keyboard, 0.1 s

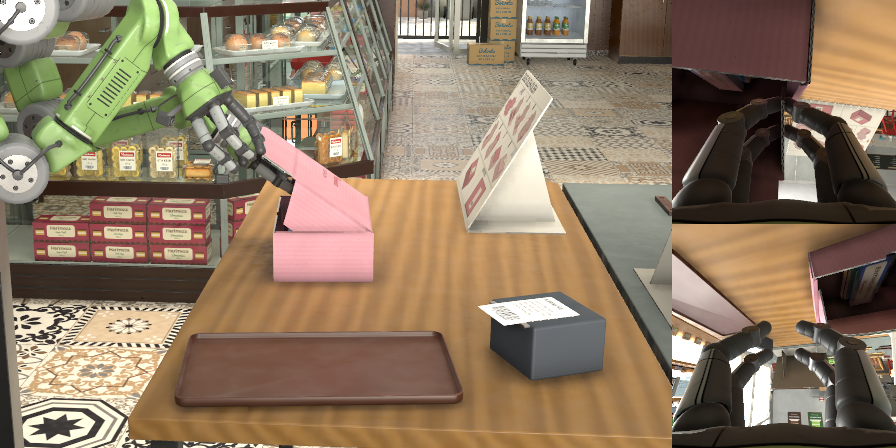R -141 346 1644, 58 80 -16, 28 -1 96, 26, tips 19 -21 147, 18 21 146, -18 21 146, -18 -22 147. L -63 454 1928, 82 57 0, -6 7 100, 0, tips 18 4 146, 18 -8 146, -18 -6 146, -18 5 145. Base. Camera 571, 0 27 96, 100 0 0

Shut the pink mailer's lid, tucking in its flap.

R> a2 r5 w19 q3 j2
